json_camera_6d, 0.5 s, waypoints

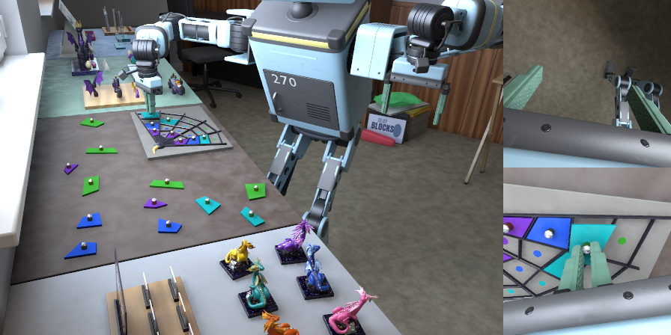R -361 -210 1516, -2 89 46, -65 -36 67, 11. L 375 -128 999, -3 89 46, -84 -28 48, 110. Base. Camera 1388, 3 -89 -46
{"right": {"position": [-0.361, -0.210, 1.516], "rotation": [-0.761, 0.288, -0.582, -0.649, -0.362, 0.670], "gripper": 0.011}, "left": {"position": [0.375, -0.128, 0.999], "rotation": [-0.549, 0.373, -0.748, -0.836, -0.276, 0.475], "gripper": 0.110}, "base": [0.000, 0.000, 0.000]}

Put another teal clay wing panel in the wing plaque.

{"right": {"position": [-0.361, -0.209, 1.517], "rotation": [-0.767, 0.284, -0.576, -0.642, -0.364, 0.675], "gripper": 0.008}, "left": {"position": [0.375, -0.128, 0.999], "rotation": [-0.549, 0.373, -0.748, -0.836, -0.276, 0.475], "gripper": 0.110}, "base": [0.000, 0.000, 0.000]}
